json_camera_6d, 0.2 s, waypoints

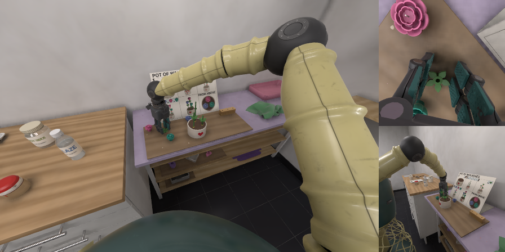R -151 10 732, 0 75 66, 67 -49 56, 38. Camera 527, 0 -74 -67
{"arm": {"position": [-0.151, 0.010, 0.732], "rotation": [-0.743, -0.444, 0.501, 0.669, -0.489, 0.560], "gripper": 0.038}}

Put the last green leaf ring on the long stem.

{"arm": {"position": [-0.150, 0.003, 0.725], "rotation": [-0.743, -0.444, 0.501, 0.669, -0.489, 0.559], "gripper": 0.031}}
